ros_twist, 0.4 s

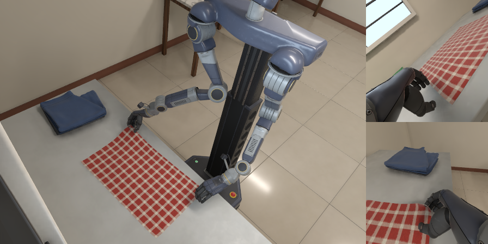R 380 -339 52, 58 12 -80, -9 -97 -21, 43, tips 15 18 124, 21 76 125, 4 75 125, -13 75 122, -28 76 109. L 371 195 43, 33 -11 -94, -89 31 -35, 43, tips 15 -17 124, 21 -75 125, 4 -75 125, -13 -75 122, -28 -77 109. Base. Camera 990 538 1293, -51 -44 -74, -72 68 10

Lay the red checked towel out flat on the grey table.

right_twist: {linear: {x: -0.011, y: -0.018, z: 0.093}, angular: {x: -0.16, y: 0.18, z: 0.08}}
right_gripper: {position: 0.042}
right_thumb: {thumb_x: 0.000, thumb_y: 0.000, thumb_z: 0.000}
right_index: {index_x: 0.000, index_y: -0.003, index_z: 0.000}
right_middle: {middle_x: 0.000, middle_y: 0.000, middle_z: 0.000}
right_ring: {ring_x: 0.000, ring_y: 0.000, ring_z: 0.000}
right_little: {little_x: 0.000, little_y: 0.000, little_z: 0.000}
left_twist: {linear: {x: -0.013, y: 0.008, z: 0.095}, angular: {x: 0.04, y: 0.13, z: -0.14}}
left_gripper: {position: 0.042}
left_thumb: {thumb_x: 0.000, thumb_y: 0.000, thumb_z: 0.000}
left_index: {index_x: 0.000, index_y: 0.000, index_z: 0.000}
left_middle: {middle_x: 0.000, middle_y: 0.000, middle_z: 0.000}
left_ring: {ring_x: 0.000, ring_y: 0.000, ring_z: 0.000}
left_little: {little_x: 0.000, little_y: 0.000, little_z: 0.000}
cmd_vel: {linear: {x: 0.000, y: 0.000}, angular: {z: 0.000}}
